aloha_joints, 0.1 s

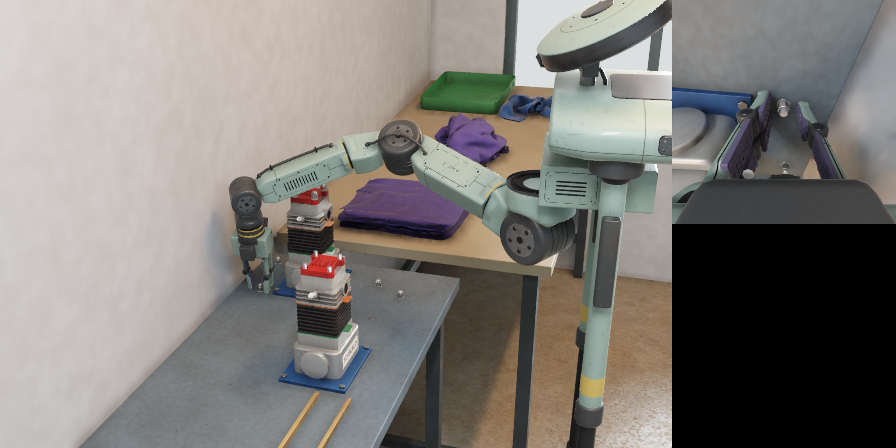R joints 35 109 -121 67 109 -76 -65, 862 -120 23, 0 -21 -98, 100 0 0, 29. Torso joints 604. Base. Camera 188 1638 992, 24 -88 -40, -97 -25 -3
[0.604, 1.898, -2.105, 1.168, 1.908, -1.330, -1.128, 0.24, 0.604, 0.000, 0.000, 0.000]

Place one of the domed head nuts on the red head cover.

[0.603, 1.898, -2.105, 1.168, 1.908, -1.331, -1.128, 0.00, 0.604, 0.000, 0.000, 0.000]
